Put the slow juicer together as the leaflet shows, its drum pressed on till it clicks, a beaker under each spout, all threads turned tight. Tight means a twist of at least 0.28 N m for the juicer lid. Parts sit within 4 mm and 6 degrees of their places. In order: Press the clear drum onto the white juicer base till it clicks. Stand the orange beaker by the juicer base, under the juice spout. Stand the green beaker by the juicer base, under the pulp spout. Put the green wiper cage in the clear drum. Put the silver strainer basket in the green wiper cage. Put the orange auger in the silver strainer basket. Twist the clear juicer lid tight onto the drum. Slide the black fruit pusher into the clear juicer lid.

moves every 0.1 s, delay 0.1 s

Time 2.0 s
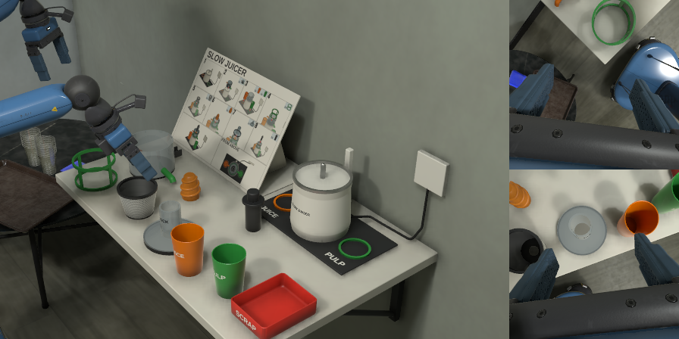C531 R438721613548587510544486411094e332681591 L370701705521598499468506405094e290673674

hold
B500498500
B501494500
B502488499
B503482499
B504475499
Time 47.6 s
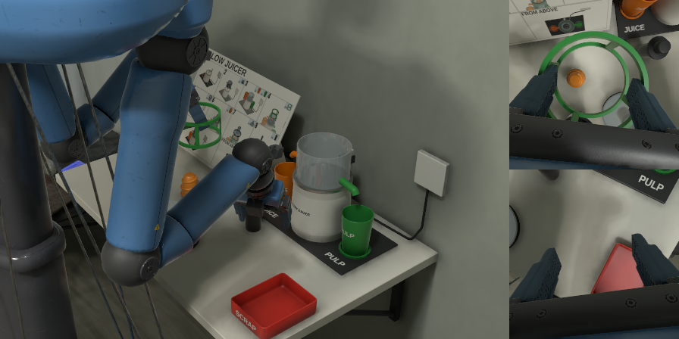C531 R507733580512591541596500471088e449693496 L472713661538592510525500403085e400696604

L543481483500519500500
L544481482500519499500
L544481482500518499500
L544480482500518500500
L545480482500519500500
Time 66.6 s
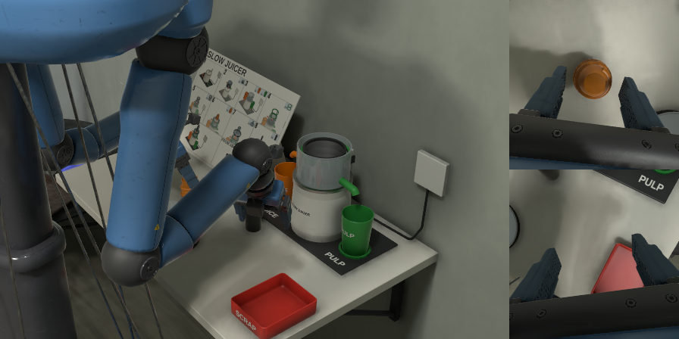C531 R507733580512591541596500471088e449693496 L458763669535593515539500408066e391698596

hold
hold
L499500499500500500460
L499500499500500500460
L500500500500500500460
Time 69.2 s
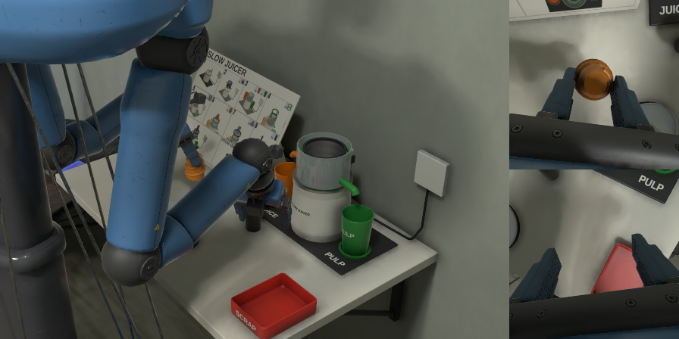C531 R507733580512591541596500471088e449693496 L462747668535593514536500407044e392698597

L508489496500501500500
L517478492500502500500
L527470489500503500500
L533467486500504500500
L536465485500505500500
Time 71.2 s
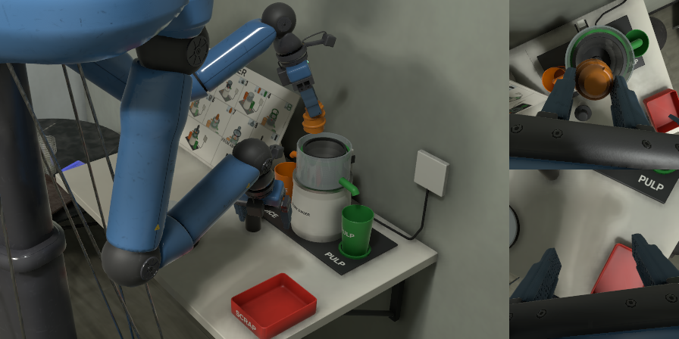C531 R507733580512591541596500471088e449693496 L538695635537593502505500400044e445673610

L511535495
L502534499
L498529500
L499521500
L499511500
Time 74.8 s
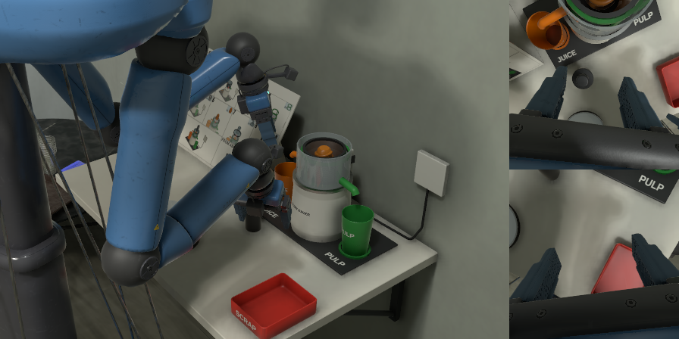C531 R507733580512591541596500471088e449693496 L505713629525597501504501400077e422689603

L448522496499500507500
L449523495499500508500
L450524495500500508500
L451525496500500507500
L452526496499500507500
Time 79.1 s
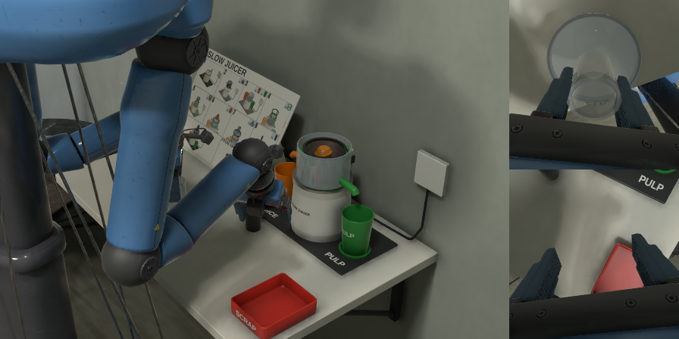C531 R507733580512591541596500471088e449693496 L454745623504600502504502400051e381698586

hold
L500500499
hold
L500500500
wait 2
L509487502502500497500
L518474505504500493500
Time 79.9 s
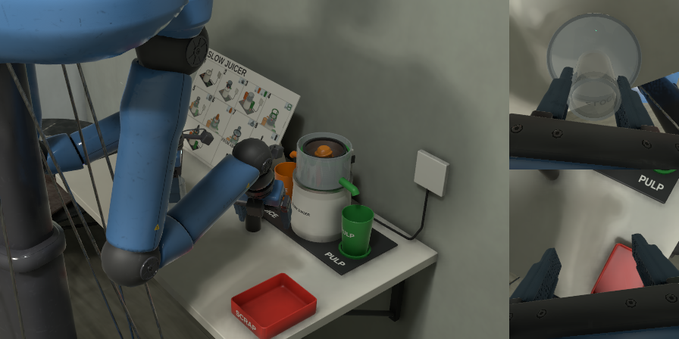C531 R507733580512591541596500471088e449693496 L454744623504600502504502400051e381698586

L527465509505500489500
L533460512506500486500
L538458514506500486500
L539459514506500487500
L539462514504500491500
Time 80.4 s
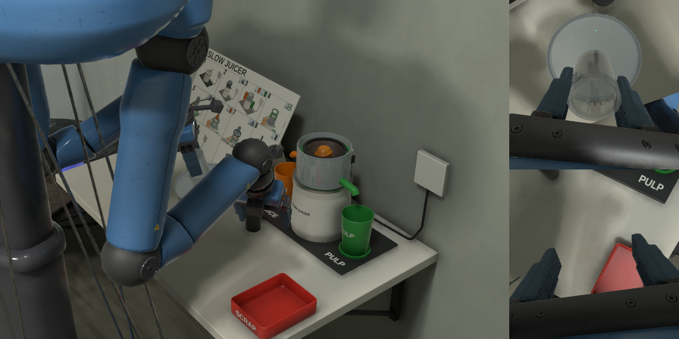C531 R506733580512591541596500471088e449693496 L471724629527596513506512401051e390698591

L540463515502500495500
L541465515
L542467514500501499500
L544469512
L545471511499500499500
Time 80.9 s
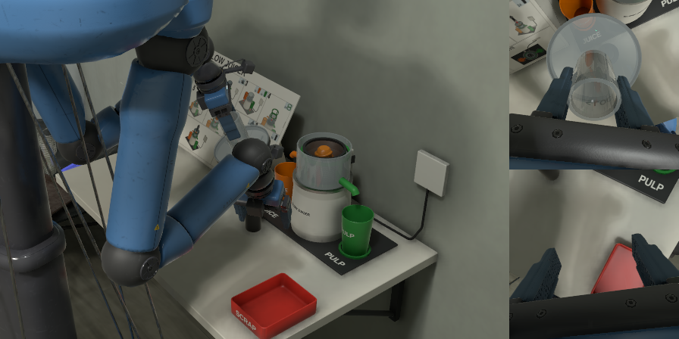C531 R507733580512591541596500471088e449693496 L492706637533593515506514401051e410694600

L546474508498500500500
L547477505498500503500
L548480501496500508500
L547484498494500512500
L543490493494500513500
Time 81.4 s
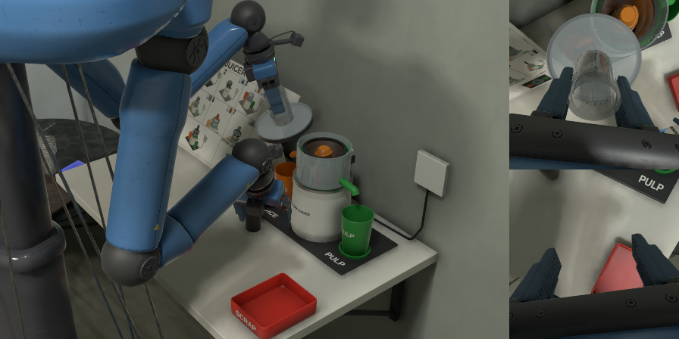C531 R506733580512591541596500471088e449693496 L517693640527596511505510401051e438679609

L538495490495500513500
L532501489496500511500
L527508488497500508500
L524515488497500506500
L517519491498500504500
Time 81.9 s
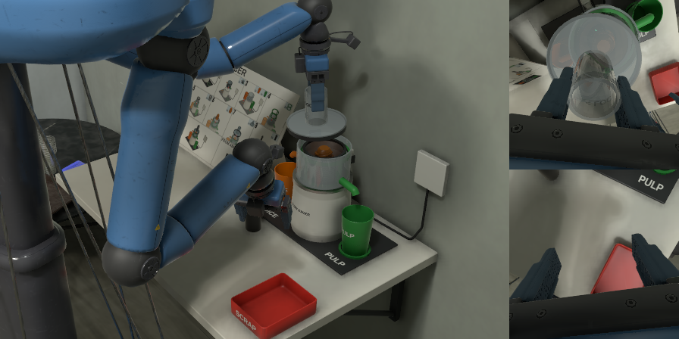C531 R507733580512591541596500471088e449693496 L538692635505600502504501400051e461654612

L508521496
L501516499500500500500
L499507500
hold
hold
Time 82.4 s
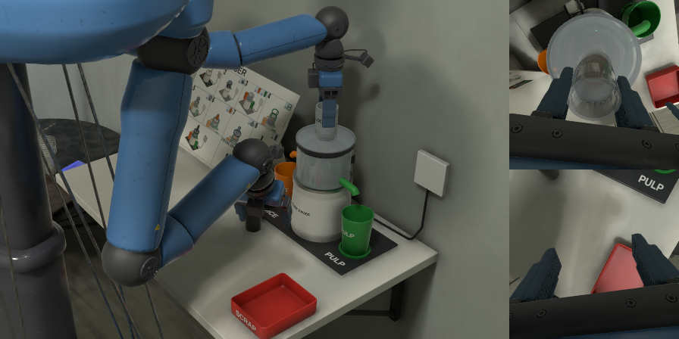C531 R507733580512591541596500471088e449693496 L542700633501600500504500400051e465646611

L499503500
L499507500500500501500
L500509500
L500507500
L499504499
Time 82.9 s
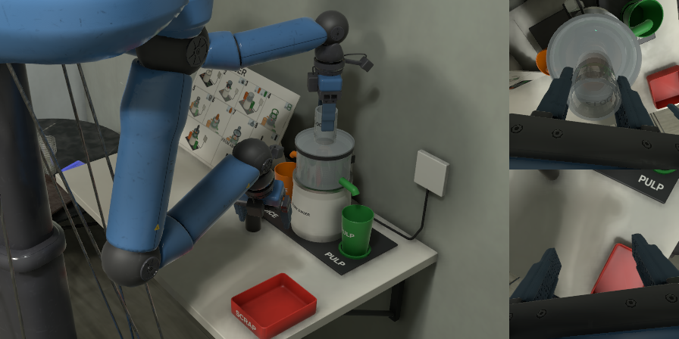C531 R507733580512591541596500471088e449693496 L542703633500600500504500400051e465646611

hold
hold
L500501500500514500500
L500501500500529500500
L500501500500539500500
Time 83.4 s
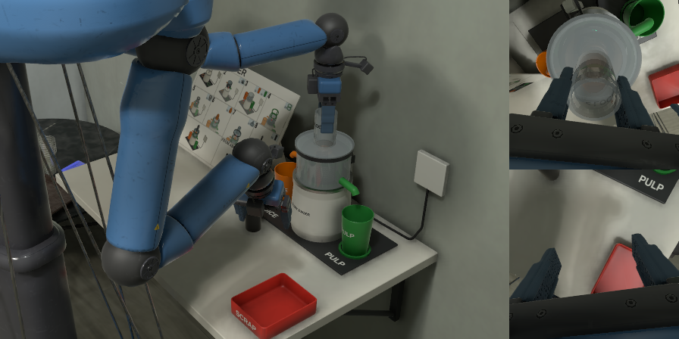C531 R507733580512591541596500471088e449693496 L542704633500600500496500400051e465646611

L500500500500546500500
L500500500500549500500
L500500500500550500500
L500499500500548500500
L500499500500545500500
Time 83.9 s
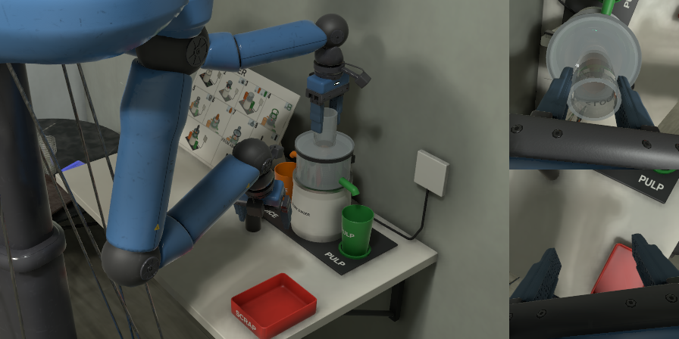C531 R507733580512591541596500471088e449693496 L542704633500600500421500438051e465646611

L500499500500538500500
L500498500500530500500
L500498500500523500500
L500498500500516500500
L500498500500510500500
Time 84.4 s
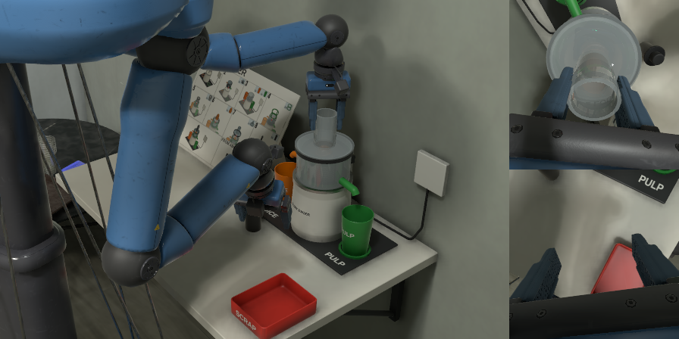C531 R507733580512591541596500471088e449693496 L542705633500600500400500498051e465646611

hold
hold
L500498499499504500520
hold
hold
hold
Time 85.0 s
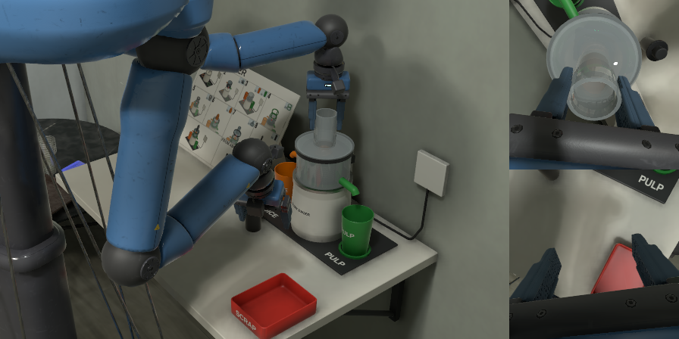C531 R507733580512591541596500471088e449693496 L542705633500600500400500504051e465646611

hold
hold
hold
hold
hold
L500486500
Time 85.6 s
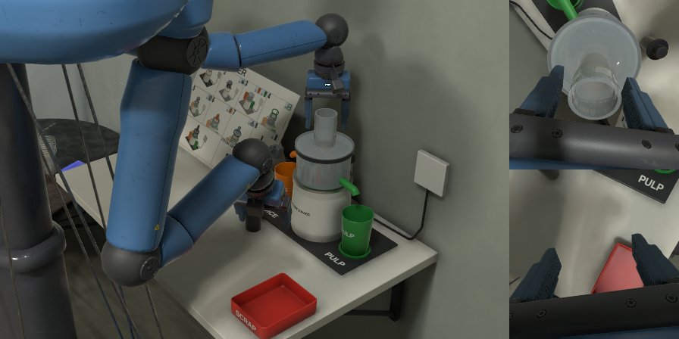C531 R507733580512591541596500471088e449693496 L542704633500600500400500507072e465646611

L499472501500499500500
L495465503501494498500
L489467505501487496500
L481478508500482493500
L476492511499478491500
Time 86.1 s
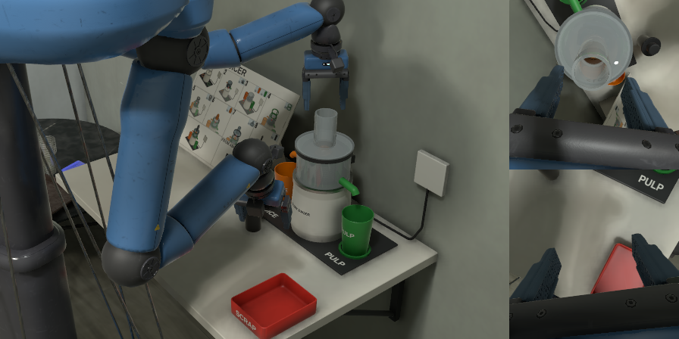C531 R507733580512591541596500471088e449693496 L540691634504600501400504497072e463650612

L475503510499477491500
L477508508498477491488
L480512506497477490500
L483515504497477490500
L484517502496477491500
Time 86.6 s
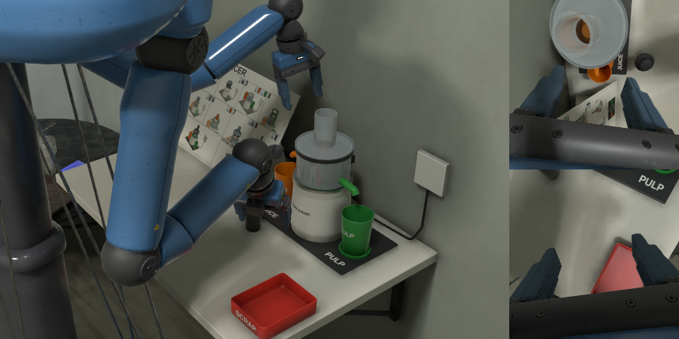C531 R507733580512591541596500471088e449693496 L527692639523597503415522452069e445673611

L484518501495477491500
L484521499494478491500
L485523498493478491500
L485525497492478492500
L484527496491478492500
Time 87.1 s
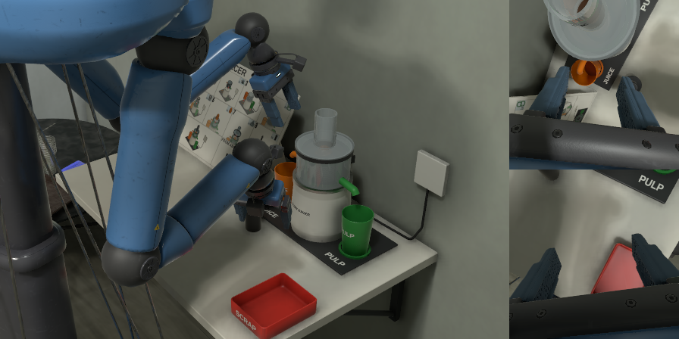C531 R507733580512591541596500471088e449693496 L518704639538593506448526419060e429685607

L483530495491478492500
L482534494490479492500
L480539493489480494500
L478544492489482497500
L479547492490486500500
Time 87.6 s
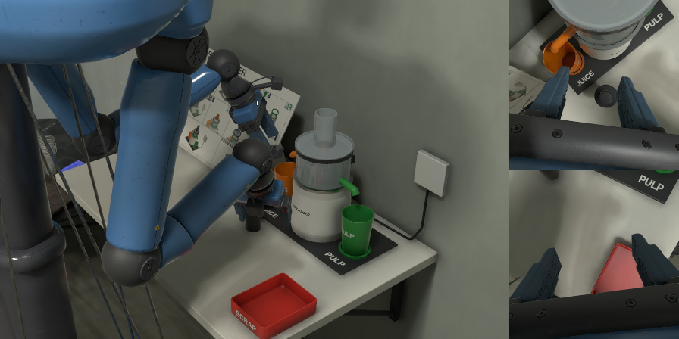C531 R507733580512591541596500471088e449693496 L508723636547588506488513402060e409694600

L481547493491489502500
L487540495494493501500
L493529498496496500500
L497515499498498500500
L499505500
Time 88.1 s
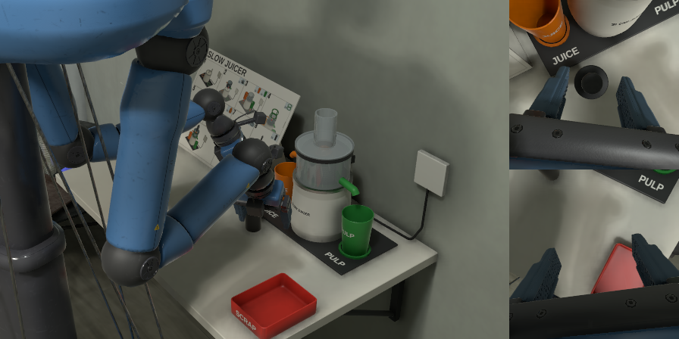C531 R507733580512591541596500471088e449693496 L501743633545589502503500400060e403696597

L500500500
hold
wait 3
L501499500
hold
hold
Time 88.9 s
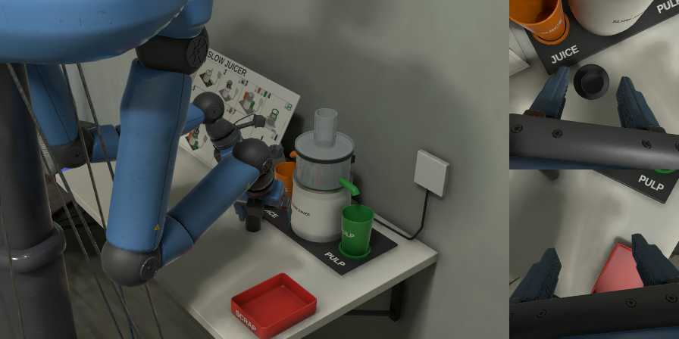C531 R507733580512591541596500471088e449693496 L501744633545589502504500400060e403696597

hold
L500509500
L500517500
L499519500
L499515500
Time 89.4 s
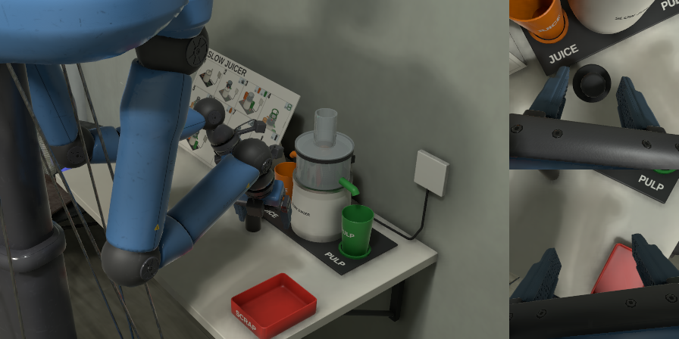C531 R507733580512591541596500471088e449693496 L501749633545589501504500400060e403696597

L500508500
L500502500
L500500500
L499500500500500500460
L500500500500500500460
L500500500500500500460
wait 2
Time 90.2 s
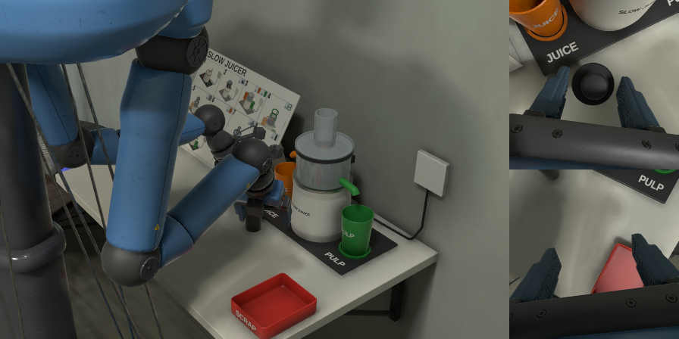C531 R507733580512591541596500471088e449693496 L501752633545589501504500400060e403696597

hold
L500499500500500500460
L500499500500500500460
hold
L500500500
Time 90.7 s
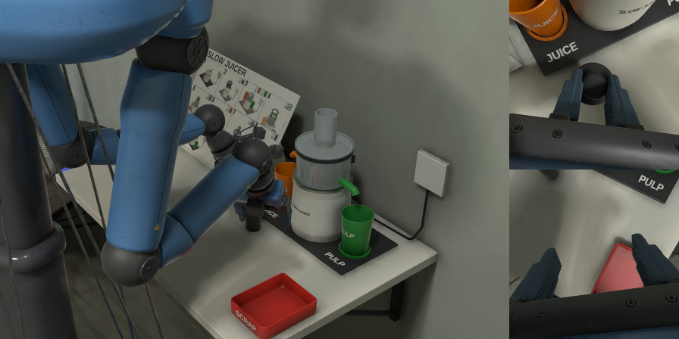C531 R507733580512591541596500471088e449693496 L501752633545589501504500400029e403696597

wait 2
L500490500
L500478500
L500468501
L501464502
L501468503501500499500
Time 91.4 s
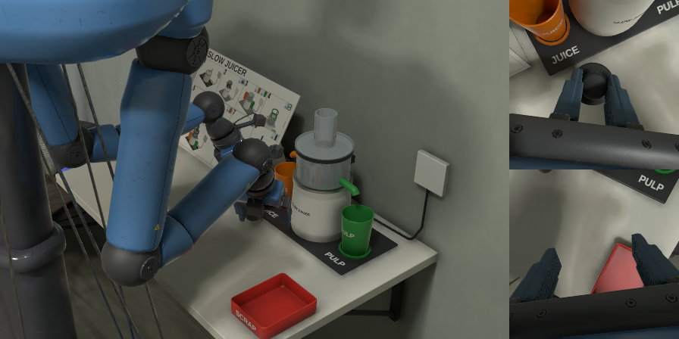C531 R507733580512591541596500471088e449693496 L501742634545589502504500400029e403696597

L501477503
L501488502500499499500
hold
hold
hold
hold
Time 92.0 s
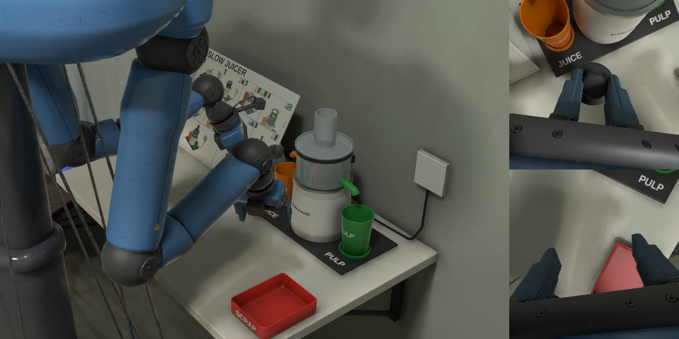C531 R507733580512591541596500471088e449693496 L502733635547588503505500400029e404696598

hold
L500500499
hold
L499500500
hold
L500500500
L501498500
L502487502501500499500
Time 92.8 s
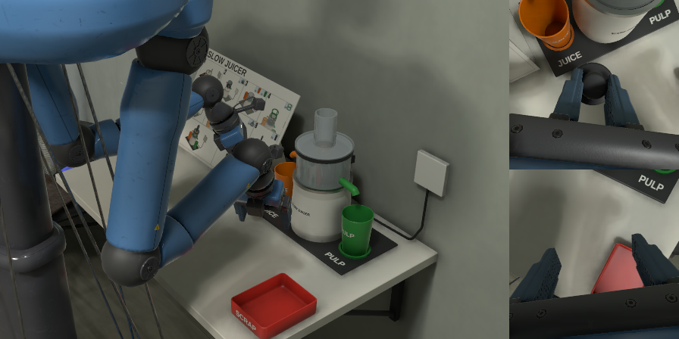C531 R507733580512591541596500471088e449693496 L501734634547588503505500400029e404696598

L503473505501500498500
L505461508501499496500
L507454509502499495500
L509450510502500496500
L511450510501500497500
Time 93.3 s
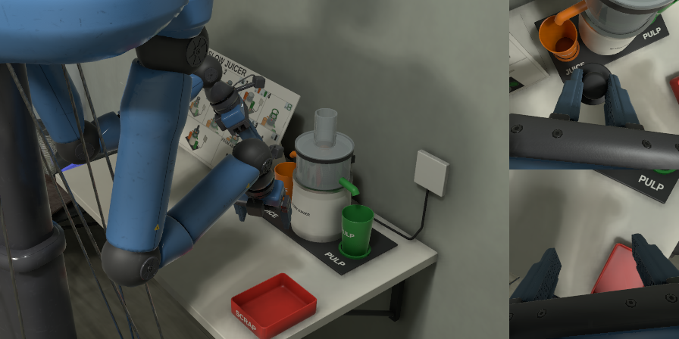C531 R507733580512591541596500471088e449693496 L504718638551586505506503400029e407695600

L514451509
L515451508501501500500
L517452507
L520453505500501500500
L523455503
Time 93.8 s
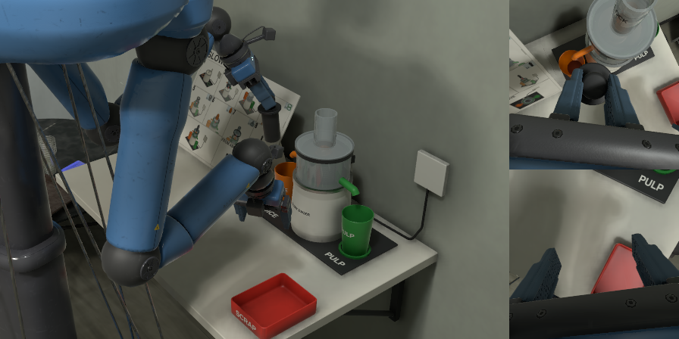C531 R507733580512591541596500471088e449693496 L512688643554584506504504400029e427686610

L525456501500501500500
L528459498499502502500
L532462494498503503500
L536468488498503504500
L538477483498503505500
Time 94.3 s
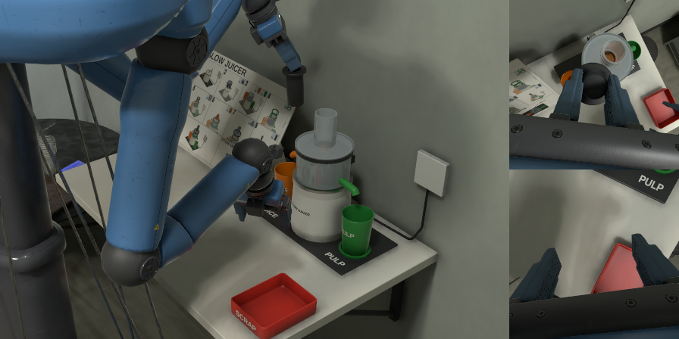C531 R507733580512591541596500471088e449693496 L526667642551586503501502400029e444672616

L535493480499502504500
L529508480500502502500
L516517487500501501500
L505518496
L500512500
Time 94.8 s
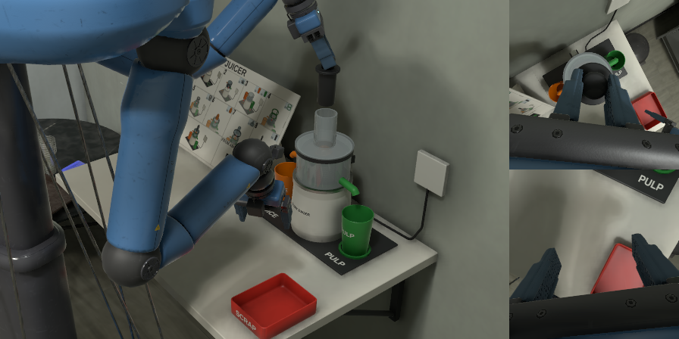C531 R507733580512591541596500471088e449693496 L543665633545589499497501400029e456661613

L499504501
hold
hold
L500505499
L500510499499500500500
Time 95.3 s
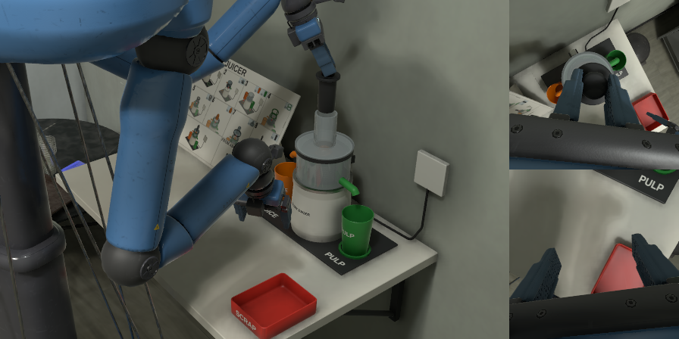C531 R507733580512591541596500471088e449693496 L543669633545589499497500400029e454662612

L500512499
L499513500
L499518500
L500521500
L500524499
